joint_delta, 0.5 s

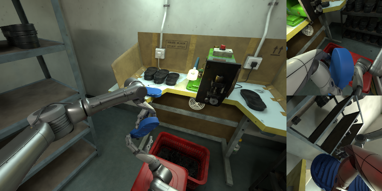R joints 23 16 -60 75 39 50 -96, 648 22 678, 92 10 37, -26 88 39, 104, tips 8 -21 127, 25 123 128, 7 124 129, -11 124 125. L joints 72 27 -61 81 87 -79 9, 646 -13 764, -40 19 -90, -44 82 36, 85, tips 11 -1 134, 26 -101 136, 8 -104 136, -11 -46 60. Torso joints 559. Base. Head 0 32. Camera 146 0 1279, 84 0 -54, 0 -100 0

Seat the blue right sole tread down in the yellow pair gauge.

R362427575711608337461500t500500500i500500500m500499500r500500500 L483573564562557497357485t496460497i498525500m499524498r500500500 B500500500
